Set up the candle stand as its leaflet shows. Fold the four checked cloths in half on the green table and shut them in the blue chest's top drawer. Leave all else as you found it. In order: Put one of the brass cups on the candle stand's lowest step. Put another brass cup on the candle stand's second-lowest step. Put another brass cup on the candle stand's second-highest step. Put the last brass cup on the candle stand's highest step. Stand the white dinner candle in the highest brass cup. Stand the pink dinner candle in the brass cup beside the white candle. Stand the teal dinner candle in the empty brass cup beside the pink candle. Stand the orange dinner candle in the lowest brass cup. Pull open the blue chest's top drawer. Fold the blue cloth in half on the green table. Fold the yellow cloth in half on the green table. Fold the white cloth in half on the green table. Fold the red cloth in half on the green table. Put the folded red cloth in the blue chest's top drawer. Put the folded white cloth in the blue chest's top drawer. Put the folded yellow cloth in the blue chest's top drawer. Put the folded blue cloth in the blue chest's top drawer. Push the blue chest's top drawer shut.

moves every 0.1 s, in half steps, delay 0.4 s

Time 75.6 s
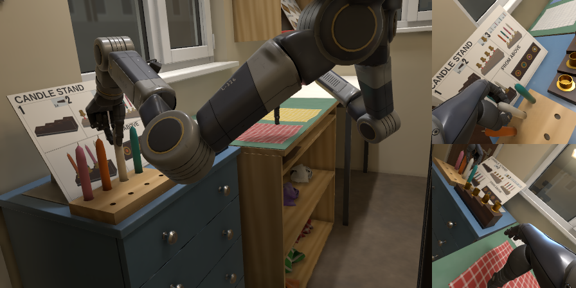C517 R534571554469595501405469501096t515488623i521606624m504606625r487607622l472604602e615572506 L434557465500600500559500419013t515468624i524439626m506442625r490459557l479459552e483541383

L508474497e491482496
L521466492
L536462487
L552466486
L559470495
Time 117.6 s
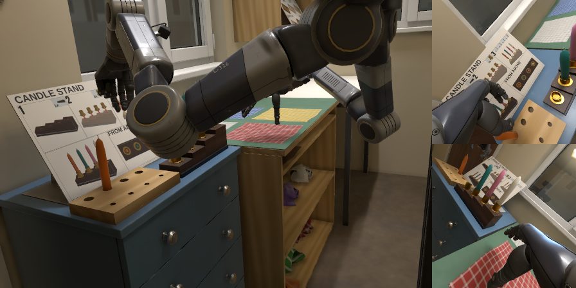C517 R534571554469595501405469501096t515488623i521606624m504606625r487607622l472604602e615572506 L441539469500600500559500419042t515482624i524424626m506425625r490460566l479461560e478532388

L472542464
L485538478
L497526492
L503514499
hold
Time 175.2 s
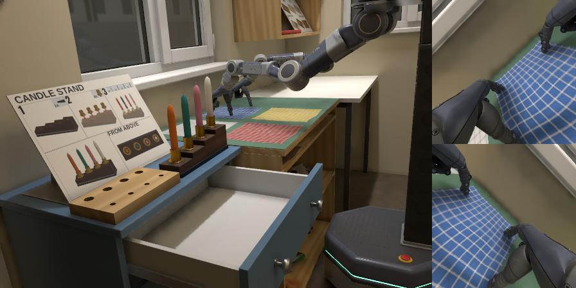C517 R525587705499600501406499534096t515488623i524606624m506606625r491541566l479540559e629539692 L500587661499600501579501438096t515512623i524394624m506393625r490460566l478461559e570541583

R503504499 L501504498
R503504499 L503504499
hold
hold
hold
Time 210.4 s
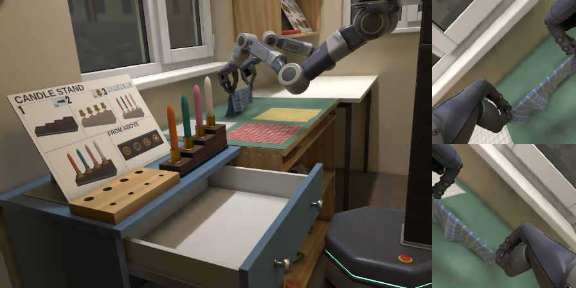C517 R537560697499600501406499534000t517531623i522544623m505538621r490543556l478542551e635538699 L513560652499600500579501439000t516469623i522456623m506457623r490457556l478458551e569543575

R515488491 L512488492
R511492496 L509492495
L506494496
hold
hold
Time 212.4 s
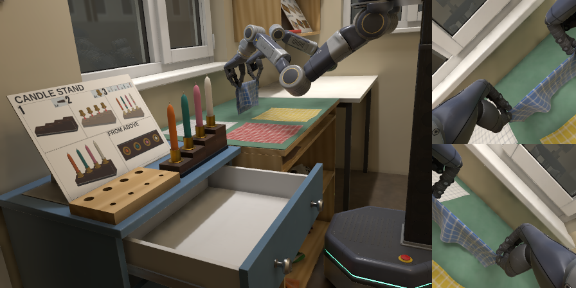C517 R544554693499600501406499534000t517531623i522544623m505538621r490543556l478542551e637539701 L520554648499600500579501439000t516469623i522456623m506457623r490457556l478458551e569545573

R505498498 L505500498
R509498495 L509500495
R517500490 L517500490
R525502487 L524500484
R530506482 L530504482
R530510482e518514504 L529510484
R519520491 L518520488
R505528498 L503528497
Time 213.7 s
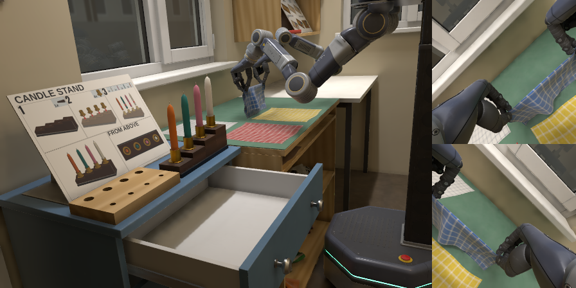C517 R551559690499600501406499534000t517531623i522544623m505538621r490543556l478542551e643544700 L526559645499600500579501439000t516469623i522456623m506457623r490457556l478458551e574551569

R474516515 L475516513
R476518516 L475518513
R477520514 L475520513
R477522514 L477522512
R477522514 L477524512
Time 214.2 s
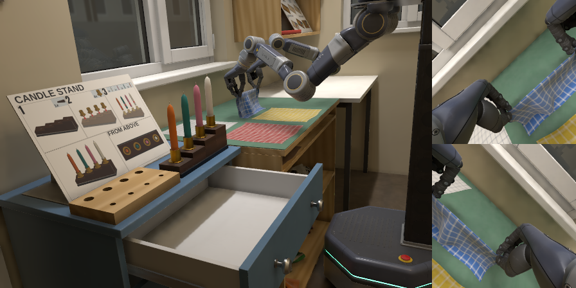C517 R543565694500600501406500534000t517531623i522544623m505538621r490543556l478542551e640543699 L518565649500600500579500439000t516469623i522456623m506457623r490457556l478458551e573550571

R478522515 L477524512
R479524513 L477522512
R479524513 L477522512
R478522515 L477522512
R477522514 L477522512
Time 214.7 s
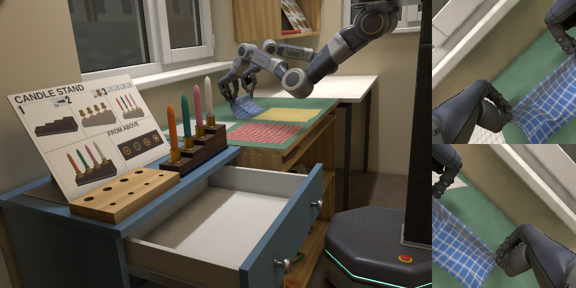C517 R536571698500600500406500534000t517531623i522544623m505538621r490543556l478542551e636542697 L511571653500600500579500439000t516469623i522456623m506457623r490457556l478458551e572548574

R477524514 L475522511
R479524513 L475524511
R479522513 L478524510
R477522512 L478522510
R478522515 L477522512
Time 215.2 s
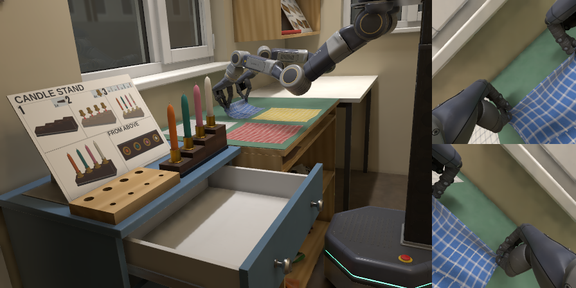C517 R529578702500600500406500534000t517531623i522544623m505538621r490543556l478542551e632540695 L505578657500600500579500439000t516469623i522456623m506457623r490457556l478458551e571545578

R481520513 L480520511
R483514510 L483516508
R488510508 L487508505
R494506504 L492504503
hold
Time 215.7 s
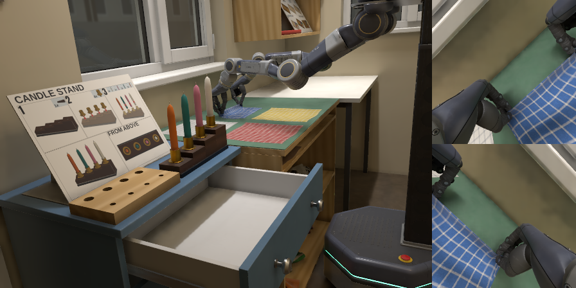C517 R522585705500600500406500534000t517531623i523544623m505538621r490543556l478542551e627537691 L498585661500600500579500439000t516469623i522456623m506457623r490457556l478458551e570540584

R502498501
hold
hold
Rt501525491i496489495m499495497 Lt502472490
Rt500517495i499499499m501505501r500499502l500499501 Lt501481494i500499500m500500498r500501502l500501501
Rt498498500i503517503m501521504r500496504l501497503 Lt500500499i503481504m501479503r500501504l501502506
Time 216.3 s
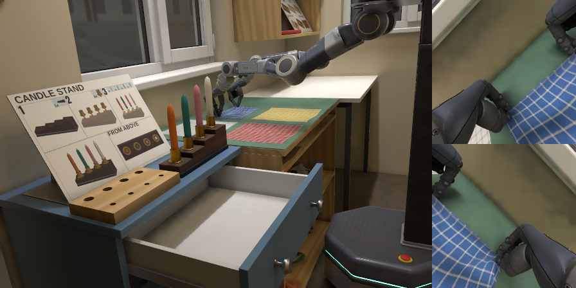C517 R519587707500600500406499534000t517531623i523544623m505538621r490543556l478542551e623534688 L495587662500600500579500439000t516469623i522456623m506457623r490457556l478458551e569537588

Rt498485501i502529502m502536504r500498508l501499505 Lt499515501i501473502m501468503r500502508l501502505
Rt498479502i501527502m500532503r500499507l500499504 Lt499520502i501473500m500475501r500501505l500501503
R503496497t499486501i499515499 Lt499514501i499484499m499484499l500500502
Ri499507499r500500502l500500502 Lt500505500i499492499r500500502l500500502
Lm500497500
Rr500500501l500500502 Lr500500502l500500502
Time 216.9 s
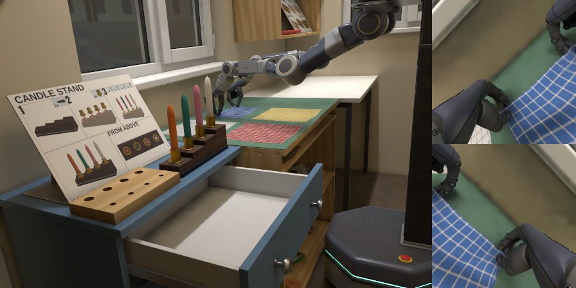C517 R519587707499600501406499534016t516529623i525560626m507560625r490540561l479540554e623534688 L495587662499600500579500439017t516470623i525439627m507438626r490459560l479460555e569537588

Ri500501500 Lr500500502
hold
L503496499
Ll501500501
R503496499l501499501 L503496499
R503494499 L503496497
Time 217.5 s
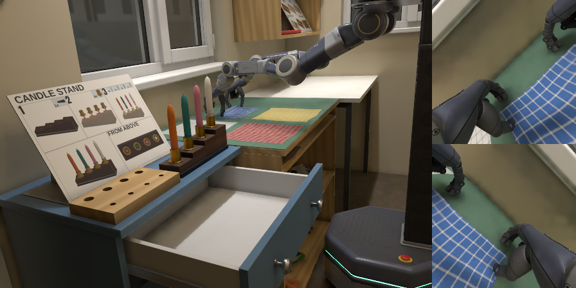C517 R520587707499600501406499534048t515515624i524577625m506578625r490540566l478540559e623534689 L495587662499600500579501439048t515485624i524422625m507422625r490459566l478461559e569537588

R503492497t500501500 L503492497
R506488496 L506488496
R509484495 L509484495
R511484494501500503500 L510484493501500503500
R514488493502500505500e518510514 L512488492505500504500e500512480
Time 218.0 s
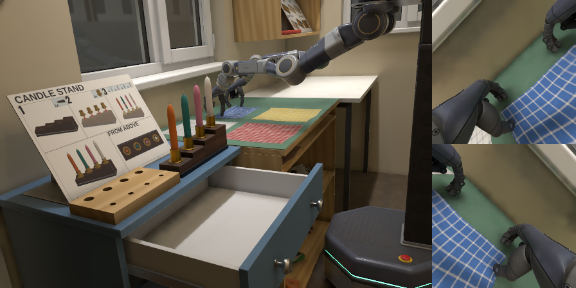C517 R519587707499600501406499534048t515515624i524578625m506578625r490540566l479539560e623534689 L495587662499600500579501439048t515485624i524422625m507422625r490459566l479461560e569537588

R516494494504500506500e521514516 L515494491504500506500e502520475
R517498492503500508500 L516498489506500507500
R517500490502500510500 L517500490506500507500
R517500490503500508500 L517500490506500507500
R517500490503500508500 L519500491506500507500
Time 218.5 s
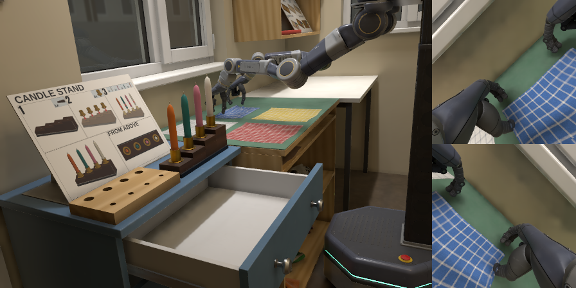C517 R522583706497600502406496534047t515516624i524578625m506578625r490540566l479539560e626536691 L497584661497600502579504439048t515485624i524422625m507422625r490459566l479461560e569539584

R515500491501500507500 L515500491504500506500
R511500494500500504500 L510498493503500503500
L506498496
hold
hold
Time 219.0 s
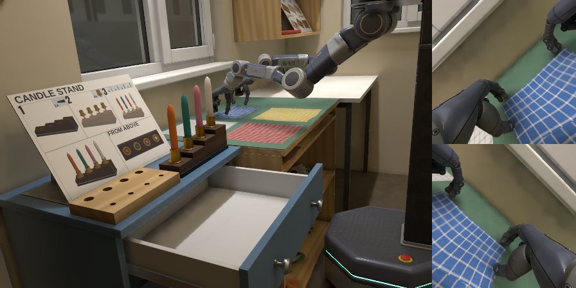C517 R525584704489599505407488534047t515516624i524578625m506578625r490540566l479539560e634543694 L501584659490599507578512439048t515485624i524422625m507422625r490459566l479461560e572548577

hold
R504498495501500503500 L505500498503500503500
R507500494502500505500 L510500498
R510502493503500508500 L512502497504500506500
R510502493503500508500 L512502497506500507500
R508502492503500508500 L513504495506500507500
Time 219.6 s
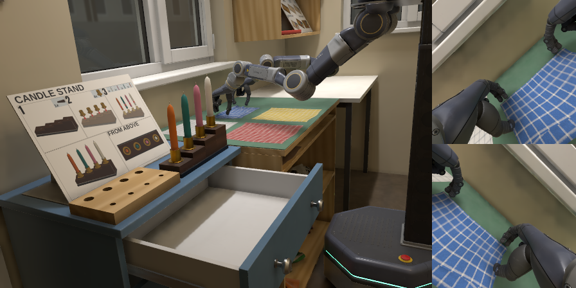C517 R526584703487599505407487534047t515516624i524578625m506578625r490540566l479539560e636544694 L502584658489599508578513439048t515485624i524422625m507422625r490459566l479461560e574549575

R508504492503500508500 L513504495504500506500
R507508494 L510508498503500503500
R503510497 L504510500
R503506499 L503506499
R501502498
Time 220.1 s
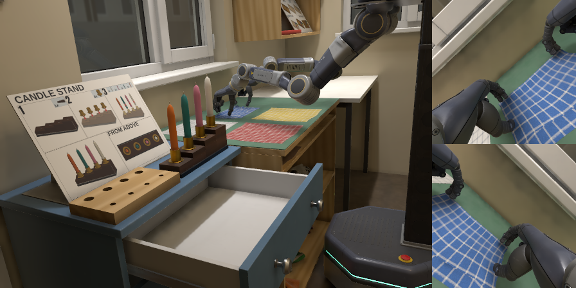C517 R527584702482598507408480534047t515516624i524578625m506578625r490540566l479539560e640549694 L504584658485598512578520440048t515485624i524422625m507422625r490459566l479461560e577554572

hold
hold
hold
R505500498 L503500497
R508500497t501499500 L506500496
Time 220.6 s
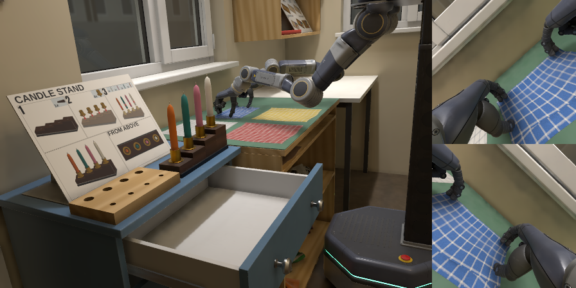C517 R528586701479597508409478534047t515516624i524578625m506578625r490540566l479539560e641550693 L505586657482598514577522440047t515484624i524422625m507422625r490459566l479461560e579556571

R514500493 L511500494
R517500490 L515500491
R518500488 L515500491
R517498490 L515500491
R517500490 L515500491t500502500
R517500490t500498501 L514500493
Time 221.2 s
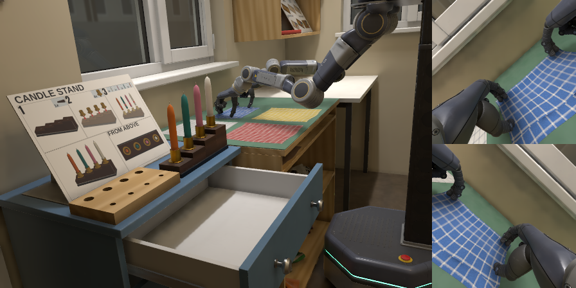C517 R530586700479597508409478534046t515517624i524578625m506578625r490540566l479539560e643551693 L507586657482598514577522440046t515483624i524422625m507422625r490459566l479461560e580557570

R515498491 L511498494
R509500495 L509500495
R505500498t500497500 Lt500502500
hold
hold
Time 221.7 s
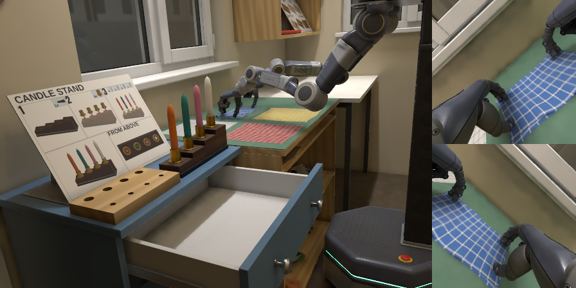C517 R534586698479597508409478534046t515517625i524578625m506578625r490540566l479539560e647555692 L510586655482598514577522440046t515483624i524422625m507422625r490459566l479461560e582559568

Lt500503501
hold
R503496499 L503494499
R503488499 L503488497t500503500
R506474496t499498500 L506474496
R515458491t500501500e501490512 L512460492t500499499
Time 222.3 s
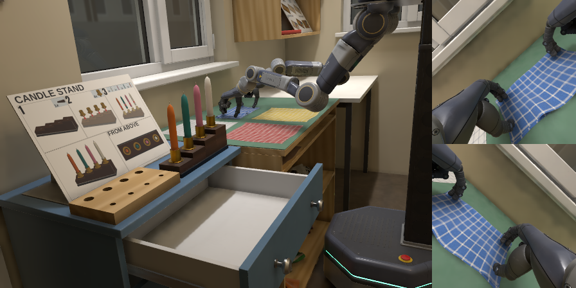C517 R535586697479597508409478534047t515516625i524578625m506578625r490540566l479539560e647555692 L511586654482598513577522440047t515484624i524422625m507422625r490459566l479461560e583560568

R531462483499500497500 L529462484498500499500
R551476474498498495500 L549476473495500496500t500498500
R562492468499498493500t500501500 L561490470496500494500e520518478
R563496466497500492500 L563496466496500494500
R563498466497500492500 L563498466494500493500
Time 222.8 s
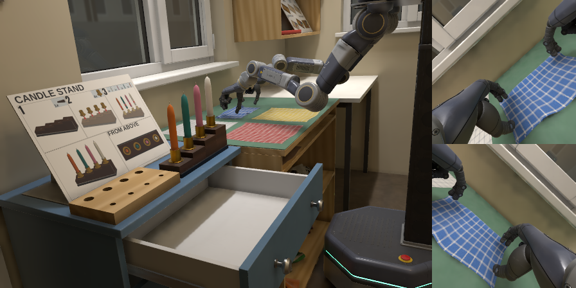C517 R537581697479597508409478534049t515514625i524578625m506578625r490540566l479539560e648554694 L512581654482598514577522440049t515486625i524422625m507422625r490459566l479461560e582559567

R565498467497500492500 L563498466494500493500
R565500467497500492500e532518488 L563500466494500493500
R565500467498500490500 L563500466494500493500
R565498467498500490500 L563498466494500493500
R565498467497500492500 L561498466494500493500
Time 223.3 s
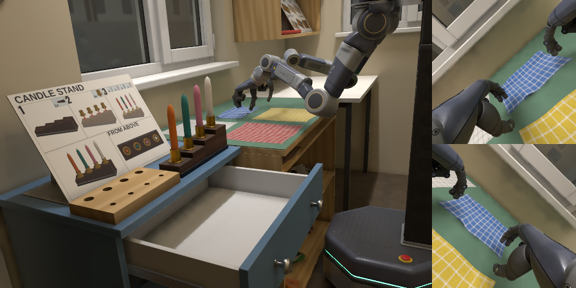C517 R554578688485599506407484534048t515515625i524578625m506578625r490540566l479539560e657560691 L529578644487599509578516440047t515484624i524422625m507422625r490459566l479461560e589565562

R565500467497500492500 L562500468494502493500
R565500467497500492500 L562500468494502493500
R563500466497500492500e529516473 L563500466494500493500
R563502466498500490500 L563502466494500493500
R556512472 L552512470496500494500
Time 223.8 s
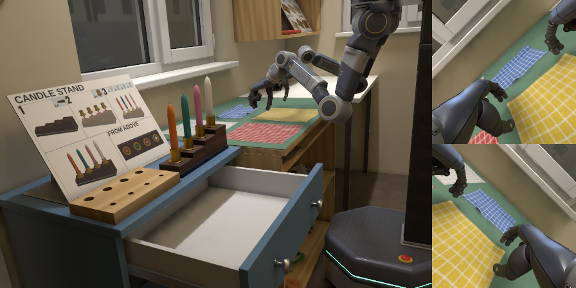C517 R572578679492600503406492534048t515515625i524578625m506578625r490540566l479539560e667566686 L546578635493600505579508439047t515484624i524422625m507422625r490459566l479461560e600570558

R544528480500500496500 L540524478497500497500
R528530486 L528528486
R515522491 L515522491498500499500
R506512496 L506512496
L501506498
